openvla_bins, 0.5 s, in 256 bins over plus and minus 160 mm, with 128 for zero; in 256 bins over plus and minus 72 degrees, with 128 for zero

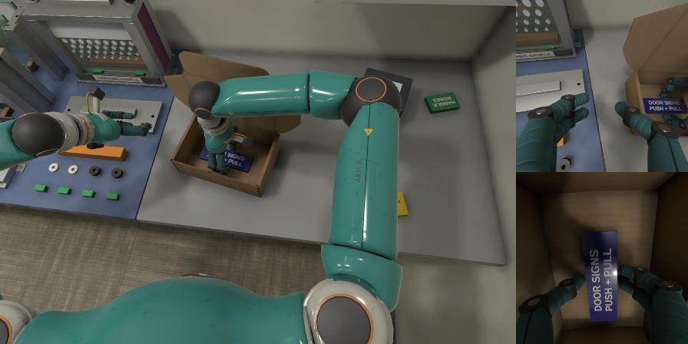R -79 -40 807, 9 43 90, -33 86 -38, 48, tips 0 -33 145, 12 32 146, -12 32 146. L -290 -115 734, 34 -22 91, 92 29 -28, 36, tips 0 27 145, 12 -26 147, -12 -26 146. Base. Camera 1505, -8 -42 -90

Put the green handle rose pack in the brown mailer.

124 115 93 128 128 128 100 128 128 128 128 128 128 128 128 128 128 128 128 128 128 128 73 128 128 128 128 128 128 128 128 128 128 128 128
